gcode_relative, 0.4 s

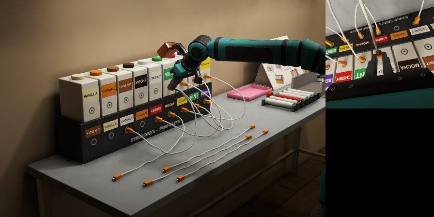R 715 -7 239, 64 -13 -76, 20 98 0, 14. Camera -175 1549 700, 49 -82 -30, -86 -51 -2

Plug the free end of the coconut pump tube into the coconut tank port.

G91 G1 X26.6 Y-4.1 Z-14.8 A0.0 B0.0 C0.0 S7.6
